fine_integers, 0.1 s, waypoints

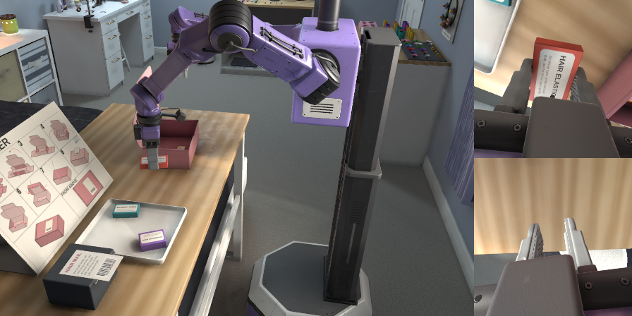R 589 -228 198, -2 27 -96, 99 12 2, 30. L 517 296 117, 0 1 -100, 33 -94 -1, 49. Base. Camera 90 1316 750, 15 -85 -50, -98 -18 1
58907,-22805,19847,-19405,-22048,-2826,2959,51724,29593,11672,-30897,-5261,-92,4859,0,0,0

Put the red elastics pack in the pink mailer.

58899,-22759,19853,-19427,-22020,-2811,2959,51549,21430,11657,-31050,-4501,-39,4395,-4,0,-9
